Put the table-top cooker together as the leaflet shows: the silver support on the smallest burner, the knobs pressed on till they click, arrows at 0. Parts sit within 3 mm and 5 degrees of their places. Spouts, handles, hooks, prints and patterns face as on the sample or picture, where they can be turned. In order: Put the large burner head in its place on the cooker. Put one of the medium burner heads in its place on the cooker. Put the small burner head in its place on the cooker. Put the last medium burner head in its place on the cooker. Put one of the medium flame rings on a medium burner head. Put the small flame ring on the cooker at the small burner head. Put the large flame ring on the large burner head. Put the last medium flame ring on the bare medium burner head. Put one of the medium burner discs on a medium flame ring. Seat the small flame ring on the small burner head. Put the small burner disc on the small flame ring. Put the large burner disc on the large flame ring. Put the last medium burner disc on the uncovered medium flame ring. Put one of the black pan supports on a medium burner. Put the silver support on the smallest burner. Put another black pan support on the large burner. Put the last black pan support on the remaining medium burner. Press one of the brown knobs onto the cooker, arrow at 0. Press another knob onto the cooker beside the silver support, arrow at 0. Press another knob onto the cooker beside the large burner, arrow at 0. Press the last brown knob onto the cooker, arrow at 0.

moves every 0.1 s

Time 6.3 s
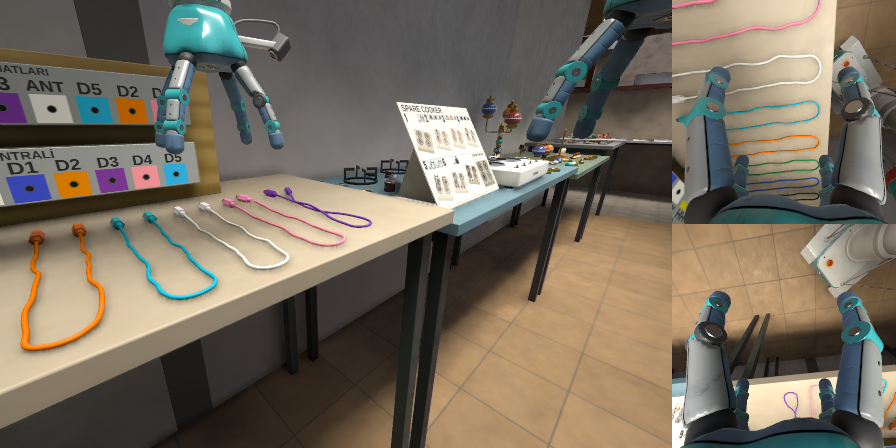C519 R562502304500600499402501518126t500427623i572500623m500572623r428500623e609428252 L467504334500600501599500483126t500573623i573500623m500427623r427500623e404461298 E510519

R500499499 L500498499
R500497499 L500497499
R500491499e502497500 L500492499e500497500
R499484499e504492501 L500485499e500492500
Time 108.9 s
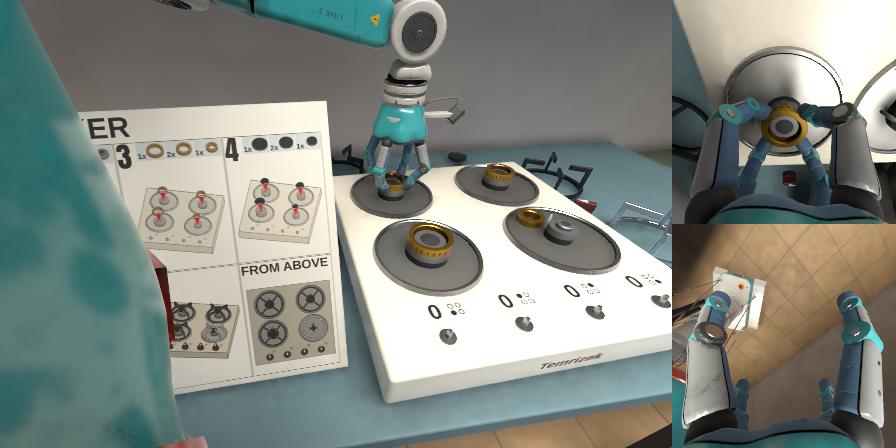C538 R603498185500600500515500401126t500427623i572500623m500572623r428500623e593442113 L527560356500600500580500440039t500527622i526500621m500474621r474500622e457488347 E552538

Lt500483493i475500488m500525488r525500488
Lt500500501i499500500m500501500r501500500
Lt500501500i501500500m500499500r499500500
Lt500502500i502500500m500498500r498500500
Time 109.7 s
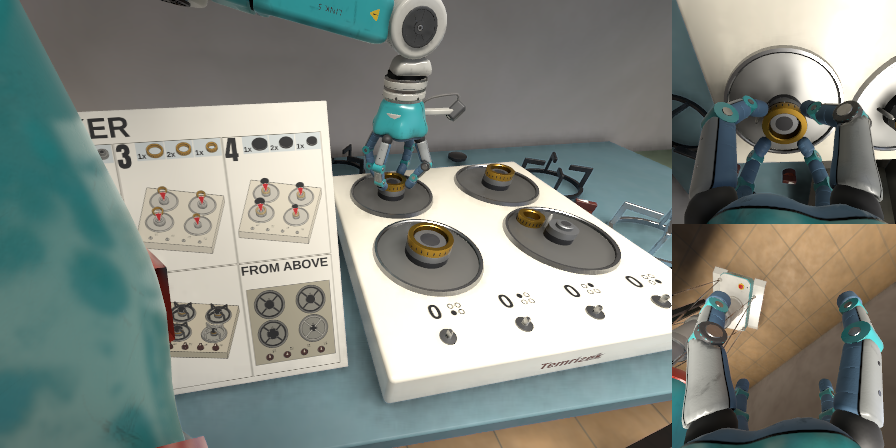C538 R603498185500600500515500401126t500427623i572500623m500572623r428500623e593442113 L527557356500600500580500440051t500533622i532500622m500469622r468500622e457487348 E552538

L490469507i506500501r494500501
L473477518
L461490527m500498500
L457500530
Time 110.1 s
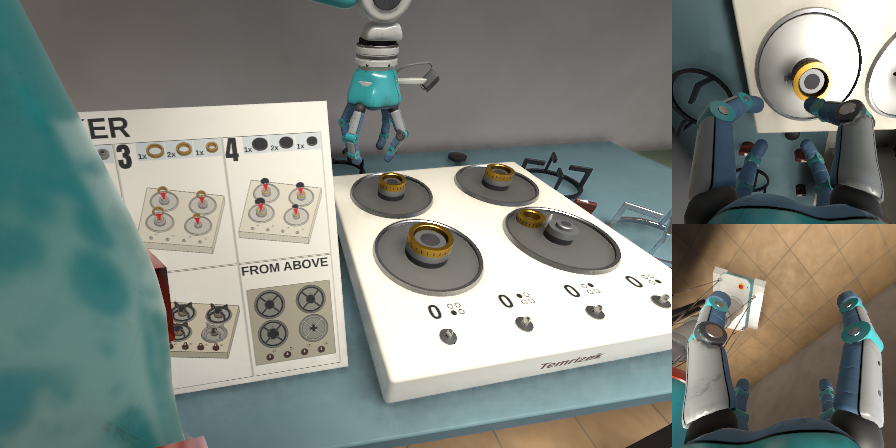C538 R603498185500600500515500401126t500427623i572500623m500572623r428500623e593442113 L514549364500600500580500440059t500536623i536500623m500464623r464500623e447481349 E552538

L457505531t500501500m500499500
L457508530
L457509530
L457509531
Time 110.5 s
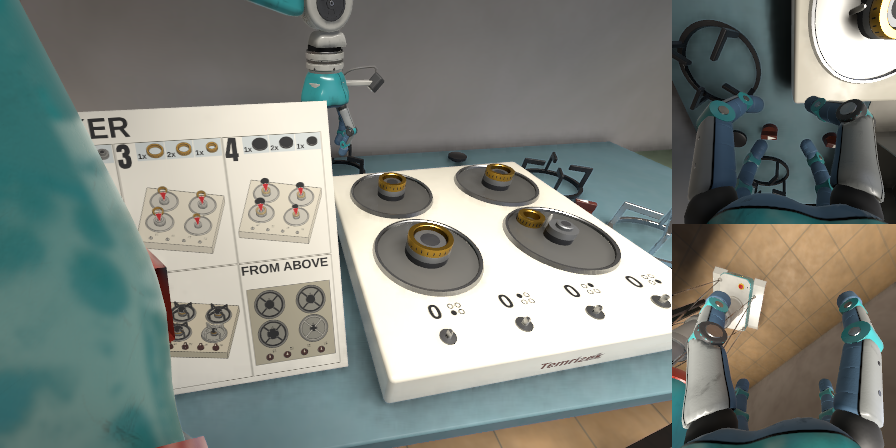C538 R603498185500600500515500401126t500427623i572500623m500572623r428500623e593442113 L495553378500600500580500440060t500537623i536500623m500464623r464500623e435478348 E552538

L457510530
L458510530
L458512530
L459516529
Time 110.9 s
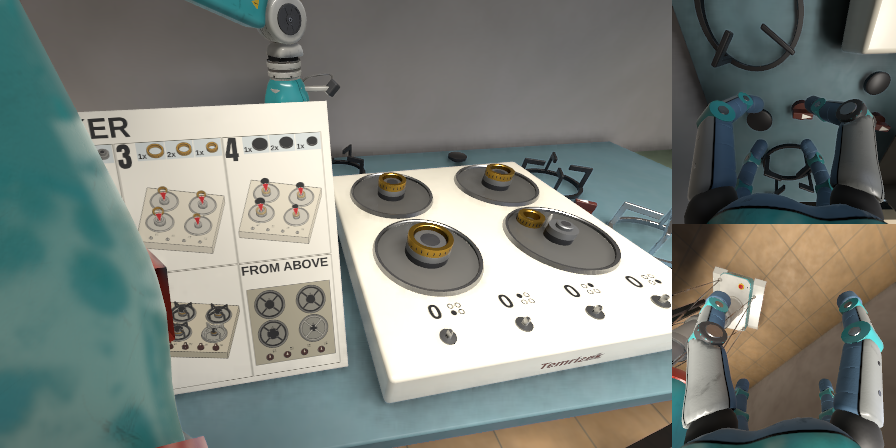C538 R603498185500600500515500401126t500427623i572500623m500572623r428500623e593442113 L477559392500600500580500440060t500537623i536500623m500464623r464500623e428478346 E552538

L465521524
L475526517501500500500
L486522509
L494510503
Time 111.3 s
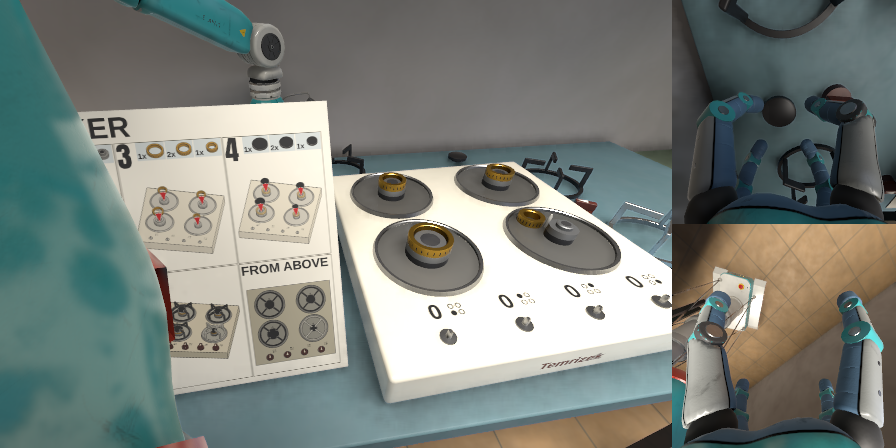C538 R603498185500600500515500401126t500427623i572500623m500572623r428500623e593442113 L468569398500600500580500440060t500537623i536500623m500464623r464500623e429484345 E552538

hold
hold
hold
hold
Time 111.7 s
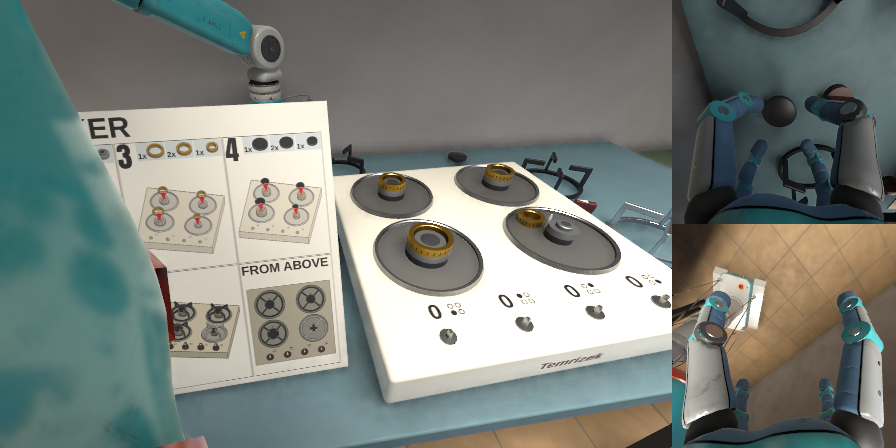C538 R603498185500600500515500401126t500427623i572500623m500572623r428500623e593442113 L468569398500600500580500440060t500537623i536500623m500464623r464500623e429484345 E552538

hold
L501498500
hold
hold
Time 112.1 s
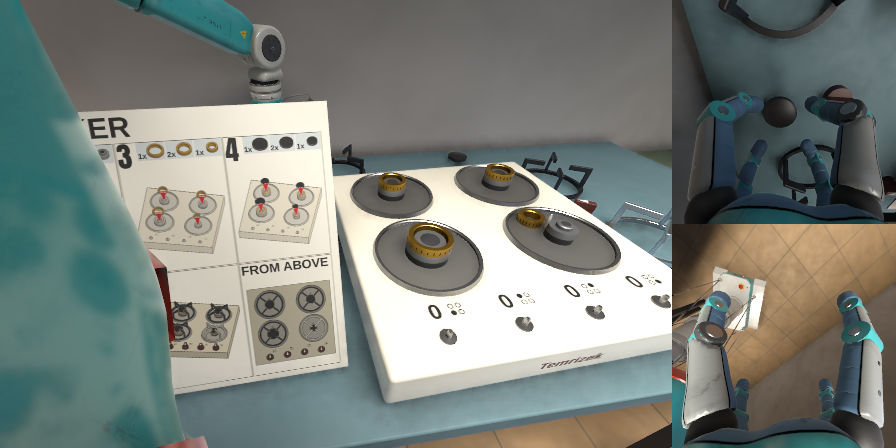C538 R603498185500600500515500401126t500427623i572500623m500572623r428500623e593442113 L468569398500600500580500440060t500537623i536500623m500464623r464500623e429484345 E552538

hold
L495505502
L492513504
L494520503
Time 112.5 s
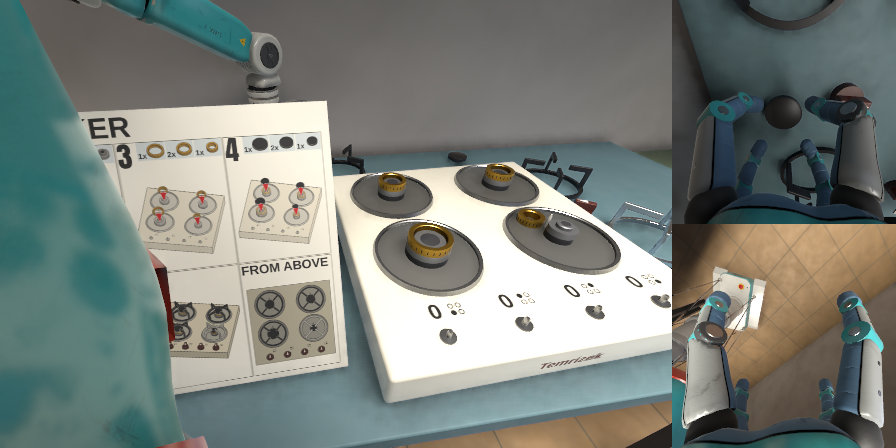C538 R603498185500600500515500401126t500427623i572500623m500572623r428500623e593442113 L466573400500600500580500440060t500537623i536500623m500464623r464500623e430486345 E552538

L498523500t500497500i498500500m500502500r502500500
L500518499t500493499i490500498m500510498r511500498
L500511499t500498500i498500500m500502500r502500500
L499505500t500492498i488500497m500512497r512500497
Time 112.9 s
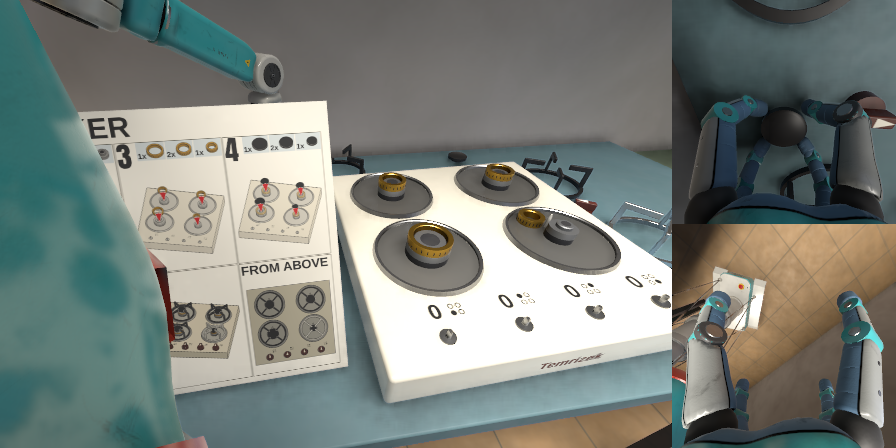C538 R603498185500600500515500401126t500427623i572500623m500572623r428500623e593442113 L466580400500600500580500440050t500532622i531500622m500469622r469500623e433492345 E552538

Lt500502501i503500501m500497501r496500501
Li504500501
Lt500498501i503500501m500497501r497500501
Lm500499501
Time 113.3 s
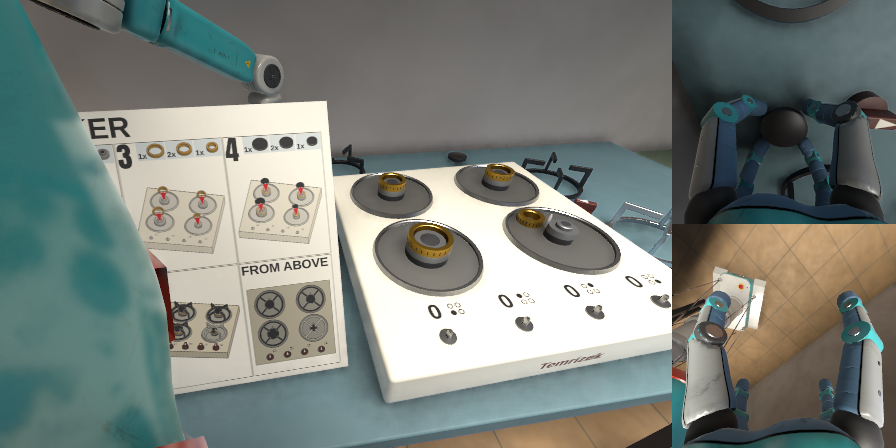C538 R603498185500600500515500401126t500427623i572500623m500572623r428500623e593442113 L466580400500600500580500440050t500531623i532500623m500468623r468500623e433492345 E552538

Lt500495500i501500500
Lt500495500
Lt500495500m500499500
Lt500495498i492500498m500509498r509500498
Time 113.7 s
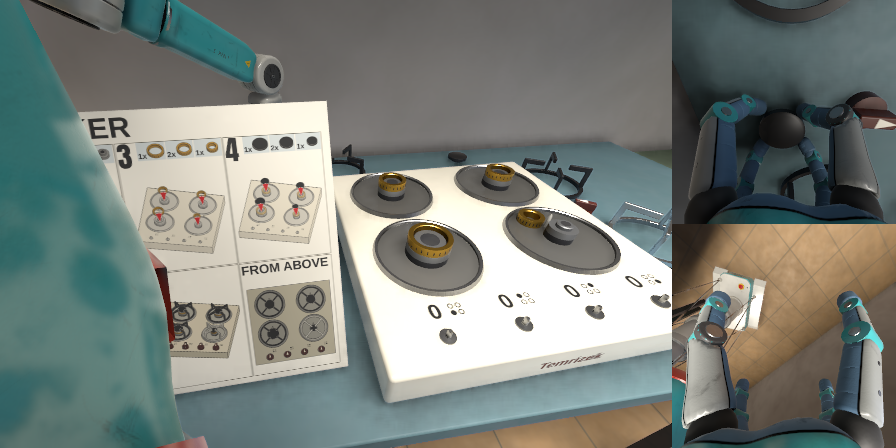C538 R603498185500600500515500401126t500427623i572500623m500572623r428500623e593442113 L466580400500600500580500440045t500526623i532500623m500468623r468500623e433492345 E552538

Lt500482492i472500489m500529488r528500488
Lt500471482i458500474m500543472r541500473
Lt500468479i458500471m500546467r542500469
hold
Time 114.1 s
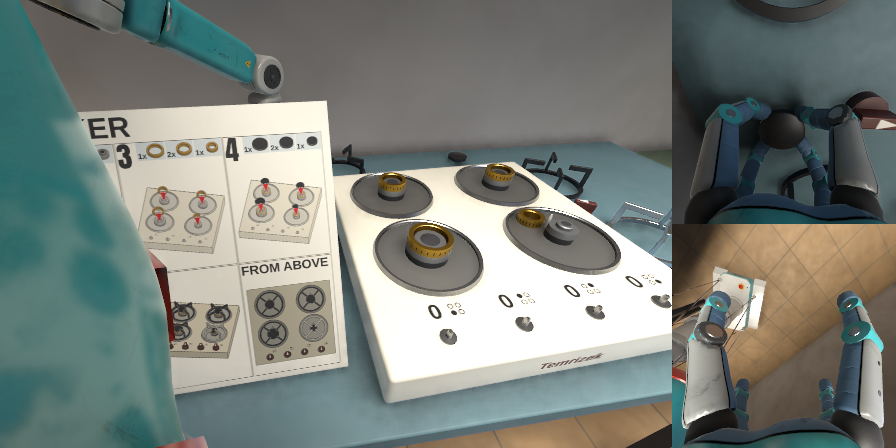C538 R603498185500600500515500401126t500427623i572500623m500572623r428500623e593442113 L466580400500600500580500440039t500524622i527500621m500471622r474500621e433492344 E552538

Lm500545468r541500470
hold
Lt500470480r541500471
L500496499
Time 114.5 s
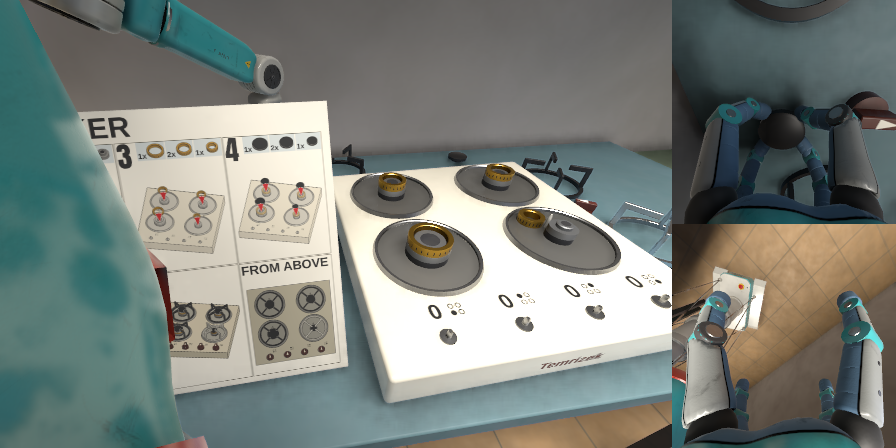C538 R603498185500600500515500401126t500427623i572500623m500572623r428500623e593442113 L466580400500600500580500440039t500523622i527500621m500471622r474500621e433492344 E552538

L500484500
L500470500
L506459495
L514457489
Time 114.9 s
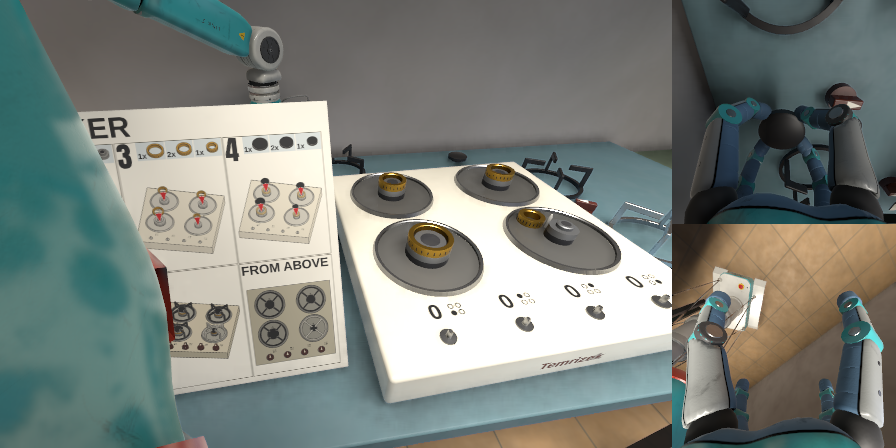C538 R603498185500600500515500401126t500427623i572500623m500572623r428500623e593442113 L468567398500600501580500440039t500523622i527500621m500471622r474500621e429485345 E552538

L524464483
L532474477
L537481474
L538485473
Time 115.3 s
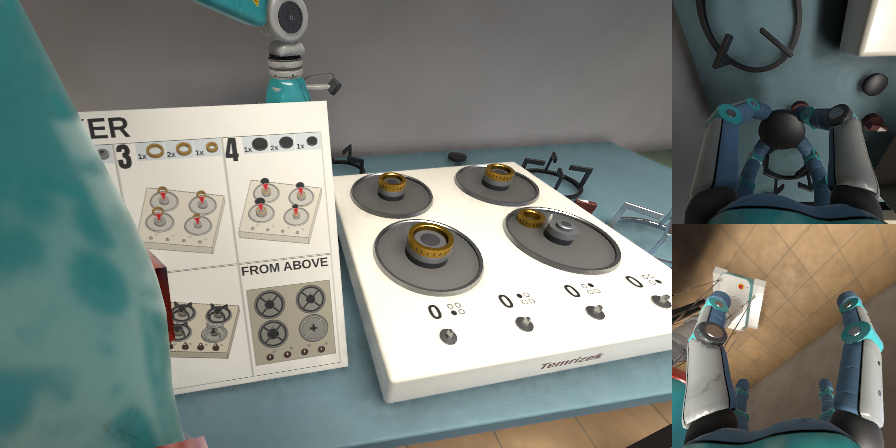C538 R603498185500600500515500401126t500427623i572500623m500572623r428500623e593442113 L482557388500600501580500440039t500523622i527500621m500471622r474500621e428477346 E552538

L539488472
L539489471
L539490471
L539490472
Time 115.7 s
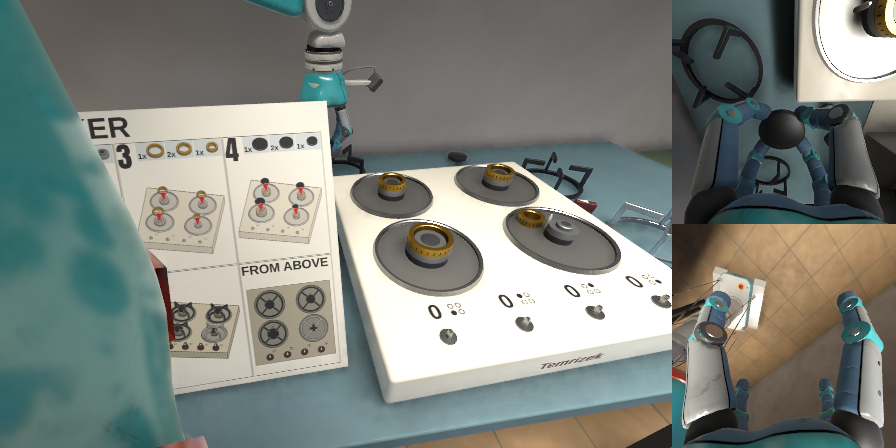C538 R603498185500600500515500401126t500427623i572500623m500572623r428500623e593442113 L500552375500600501580500440039t500523622i527500621m500471622r474500621e435478348 E552538

L539492471499500499500e524503504
L539493471
L540495471
L539497472
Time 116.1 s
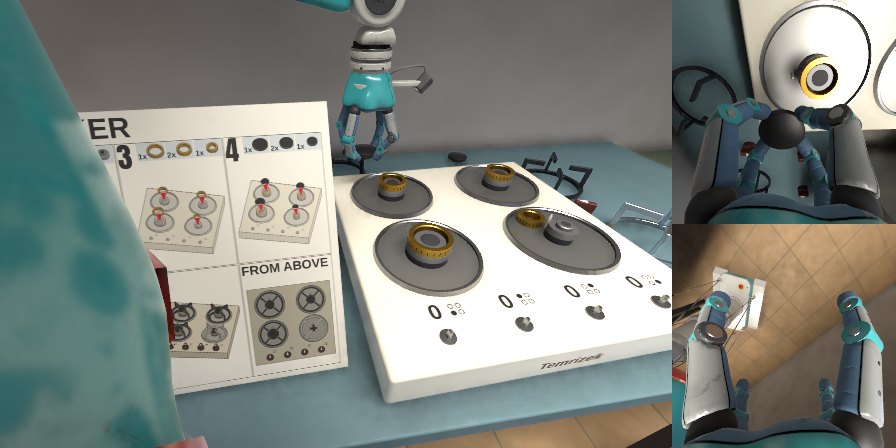C538 R603498185500600500515500401126t500427623i572500623m500572623r428500623e593442113 L517550363501600500580499440039t500523622i526500621m500471622r474500621e446481349 E552538

L534499475
L527501480
L515501488
L505499496
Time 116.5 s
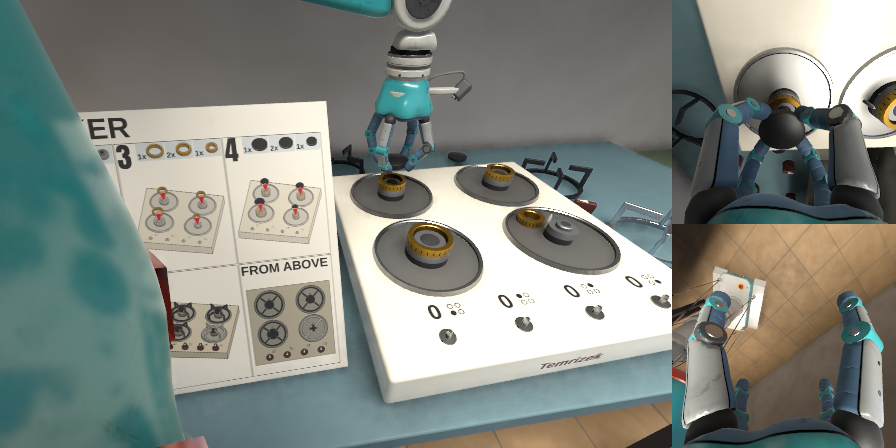C538 R603498185500600500515500401126t500427623i572500623m500572623r428500623e593442113 L527551356500600500580499440039t500523622i526500621m500471622r474500621e456484348 E552538

hold
hold
hold
hold
L498498500
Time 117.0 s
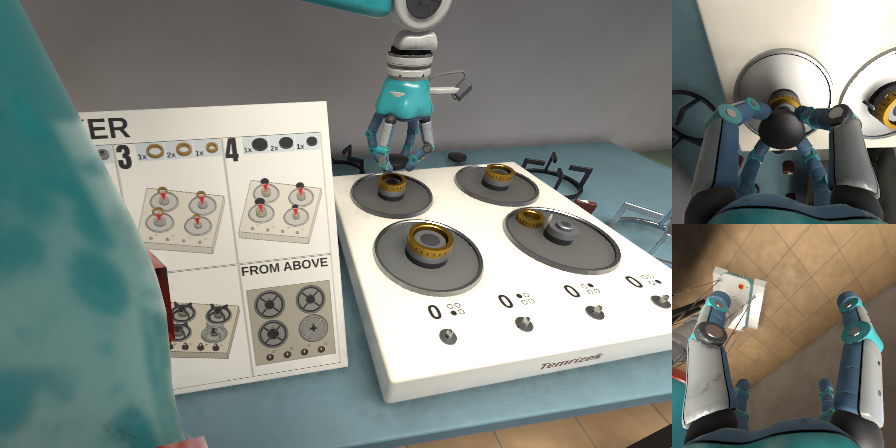C538 R603498185500600500515500401126t500427623i572500623m500572623r428500623e593442113 L527551356501600500580499440039t500523622i526500621m500471622r474500621e456484348 E552538

hold
hold
hold
L500505498
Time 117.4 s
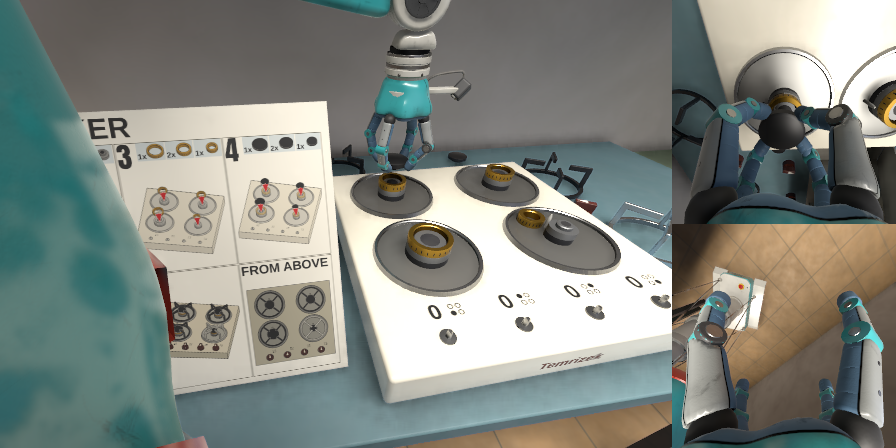C538 R603498185500600500515500401126t500427623i572500623m500572623r428500623e593442113 L527551356501600500580499440039t500523622i526500621m500471622r474500621e456484348 E552538

L501510497501500501500
L501510498
L501507499500500500500
L500506499
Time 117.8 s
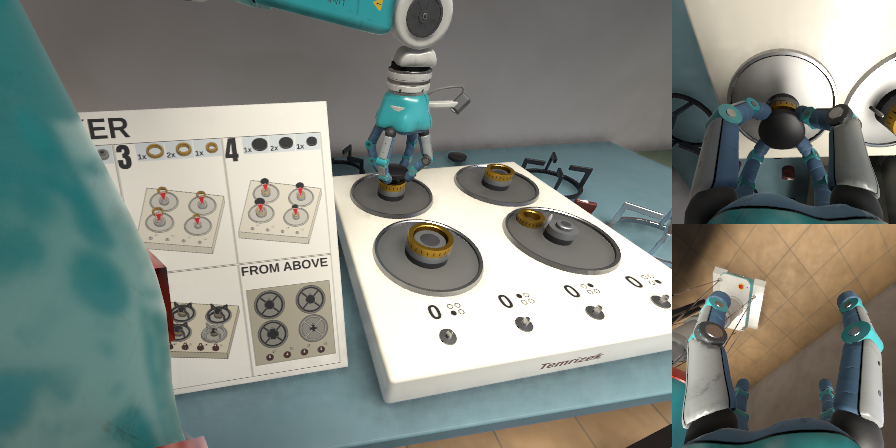C538 R603498185500600500515500401126t500427623i572500623m500572623r428500623e593442113 L527556355500600500580500440039t500523622i526500621m500471622r474500621e457486348 E552538

L499505500
L499504500i459499470r541499471
L499503499
L499502499
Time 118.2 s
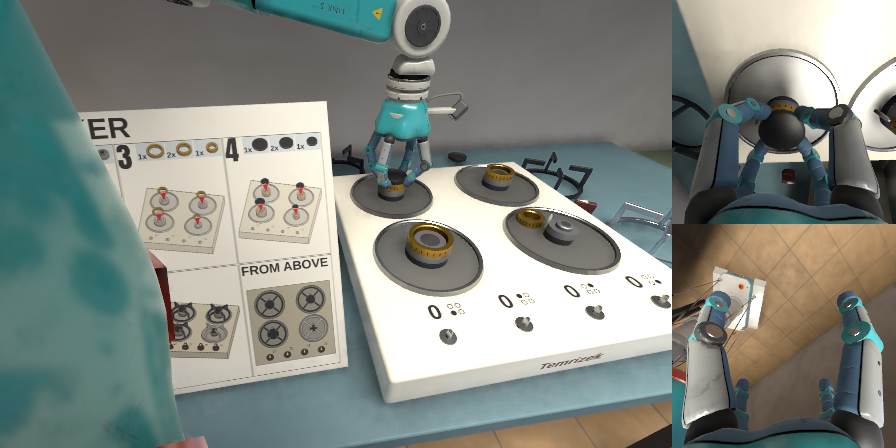C538 R603498185500600500515500401126t500427623i572500623m500572623r428500623e593442113 L527558355500600500580500440039t500523622i526500621m500471622r474500621e457487348 E552538

hold
hold
Lt500484492i476500488m500527488r524500489
Lt500499500i499500500m500501500r501500500
Lt500501500i501500500m500499500r499500500
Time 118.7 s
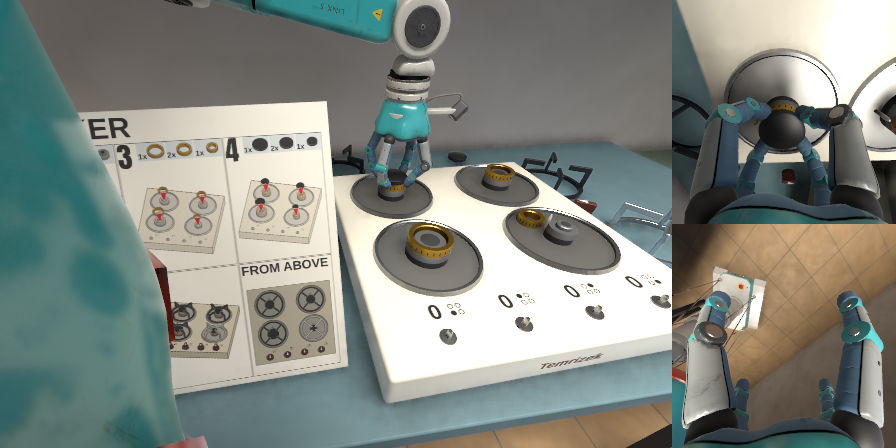C538 R603498185500600500515500401126t500427623i572500623m500572623r428500623e593442113 L527558355500600500580500440041t500524622i527500621m500470622r473500622e457487348 E552538

L500500500t500502500i502500500m500498500r498500500
Lt500502500i502500500m500498500r498500500
hold
Lt500501500
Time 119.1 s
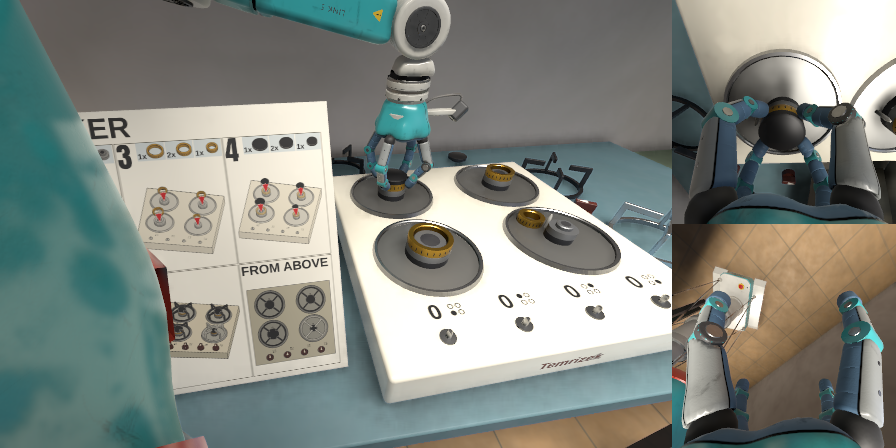C538 R603498185500600500515500401126t500427623i572500623m500572623r428500623e593442113 L527558355500600500580500440047t500527622i530500622m500467622r470500622e458487347 E552538

Lt500503500i499500500
L500490499t500507501i504500501m500497501r495500501
L500474499t500507501i505500501
L510468496500497500500t500501501i500500501m500502501r500500501
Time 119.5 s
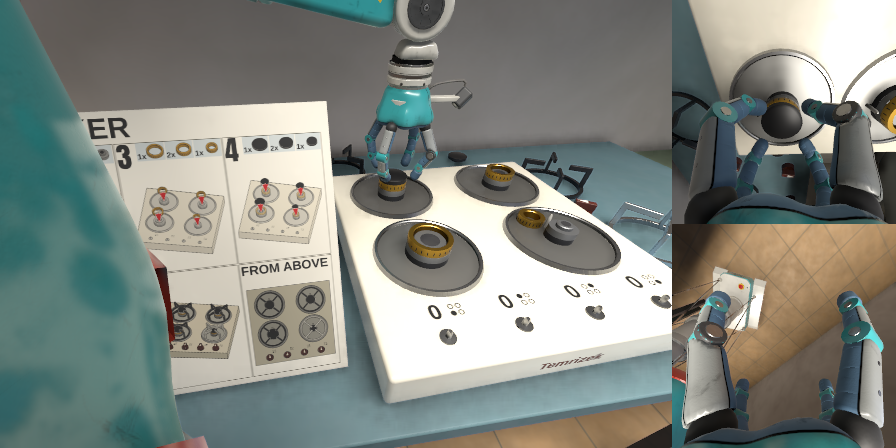C538 R603498185500600500515500401126t500427623i572500623m500572623r428500623e593442113 L528552355500600500580500440055t500533623i533500622m500465623r466500623e457485348 E552538

L529476489500492500500i499500501
L543489483500489500500t500498500
L548498481500488500500r501500500
L548503480500488500500
